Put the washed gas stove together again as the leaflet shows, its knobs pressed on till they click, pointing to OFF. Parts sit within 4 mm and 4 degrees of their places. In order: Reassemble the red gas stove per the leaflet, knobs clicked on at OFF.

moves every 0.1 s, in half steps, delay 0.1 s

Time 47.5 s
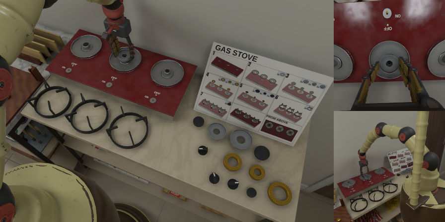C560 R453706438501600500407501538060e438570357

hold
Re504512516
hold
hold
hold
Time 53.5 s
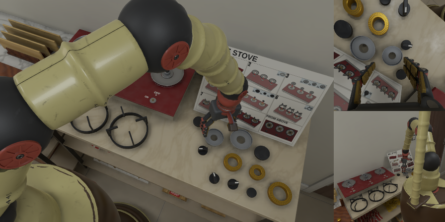C560 R547717352500600500403500478086e497563314

R488496477
R494498489
hold
hold
hold
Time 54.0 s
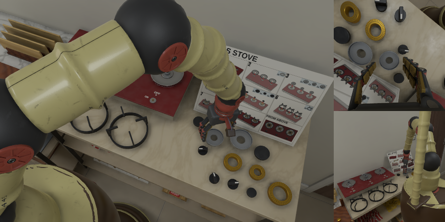C560 R546717349500600500402500478086e496563312

hold
R496506497
R498518496
R499524498
R500522500
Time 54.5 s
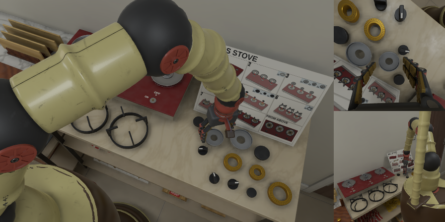C560 R546721348500600499402500478086e498566313

R500518500
R496514497
R496510497
R496506497
R497502499
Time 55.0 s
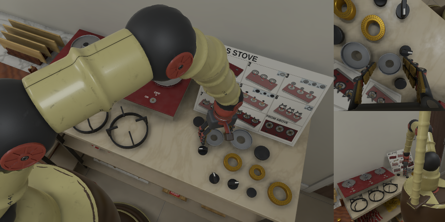C560 R546726348500600500402500478086e499569314

hold
hold
R497496499500500500476
hold
hold
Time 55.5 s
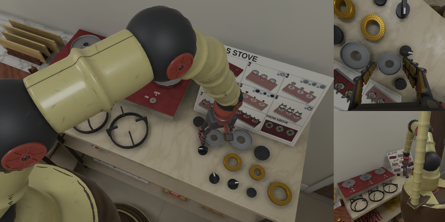C560 R547726349500600500402500478086e499569314

hold
hold
hold
hold
hold
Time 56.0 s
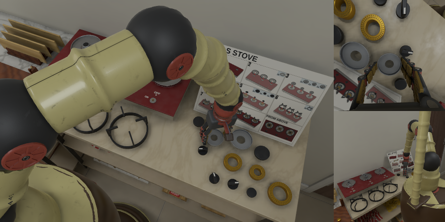C560 R547726349500600500402500478073e499569314

hold
hold
hold
hold
R496480497
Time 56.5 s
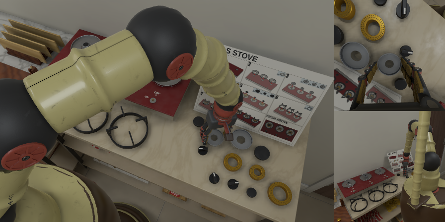C560 R547726349500600500402500478072e499569314

R496460500
R488438516502506499500
R474426532500514500500
R459428554500518500500
R451438570500520500500
